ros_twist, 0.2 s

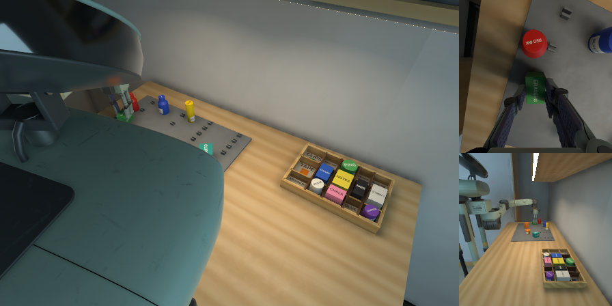R 661 410 59, -1 0 -100, 15 -99 0, 34. Base. Camera 27 -252 677, 66 24 -71, 35 -94 0

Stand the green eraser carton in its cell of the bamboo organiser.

twist: {linear: {x: 0.000, y: 0.000, z: 0.115}, angular: {x: 0.00, y: 0.00, z: 0.00}}
gripper: {position: 0.025}
cmd_vel: {linear: {x: 0.000, y: 0.000}, angular: {z: 0.00}}
